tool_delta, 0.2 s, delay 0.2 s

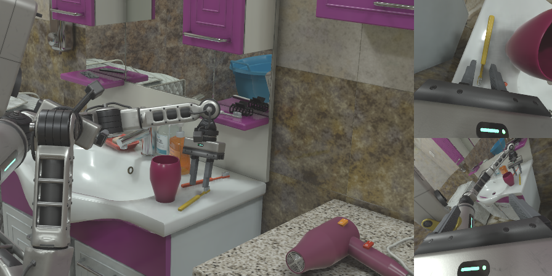R -246 386 1302, -2 22 97, 90 43 -8, 110. L -2 712 1828, -11 97 -24, -87 2 49, 31. Camera 762, 1 30 95, 100 -3 0

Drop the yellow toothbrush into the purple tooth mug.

L494502527501500500500
